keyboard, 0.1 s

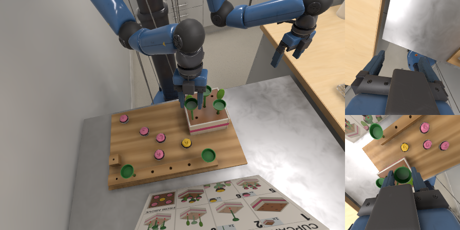R -6 472 315, -4 98 -21, -98 0 19, 48. L 398 550 553, 0 100 0, -94 0 -35, 94. Base. Camera 697, -13 86 50, 99 15 0

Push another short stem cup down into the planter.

R> f1 w1 x3
